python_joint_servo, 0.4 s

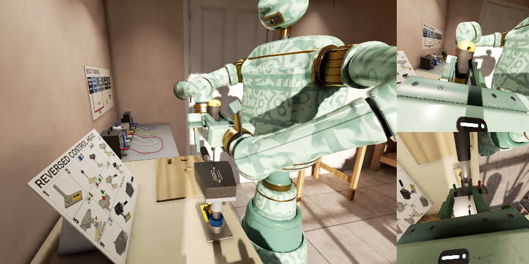R joints 77 17 -83 110 105 -102 43, 372 24 215, 4 21 -98, -98 18 0, 44. L joints 91 58 -122 108 -132 -68 57, 382 109 340, -7 -97 22, -100 7 -1, 33. Torso joints 407. Base. Camera 635 599 455, -37 -89 -28, -92 38 -1
right.servo_j([1.347, 0.301, -1.455, 1.921, 1.829, -1.788, 0.749])
right.gripper.move(0.044)
left.servo_j([1.589, 1.005, -2.122, 1.883, -2.297, -1.191, 1.002])
left.gripper.move(0.033)
torso.move(0.407)
base.move(0.000, 0.000, 0.000)

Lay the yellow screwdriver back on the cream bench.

right.servo_j([1.346, 0.302, -1.454, 1.919, 1.829, -1.787, 0.747])
left.servo_j([1.567, 0.974, -2.125, 1.835, -2.302, -1.248, 1.033])
left.gripper.move(0.023)
